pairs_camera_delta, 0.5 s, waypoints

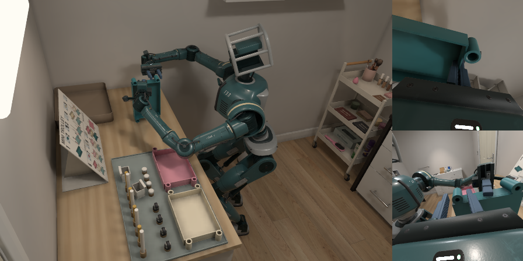R -215 -286 1636, 36 59 -73, -93 17 -32, 42. L -275 -254 1613, -7 -62 78, 6 -78 -62, 3. Base. Camera 1049, 7 -79 -61

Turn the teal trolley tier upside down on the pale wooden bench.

R: position x=+7 y=+10 z=-12 rotation rx=+0.1 ry=+0.1 rz=+0.0 | L: position x=+0 y=+0 z=+0 rotation rx=+0.1 ry=+0.0 rz=+0.0 grip=-2 | base forward=+0 left=+0 turn_left=+0.0
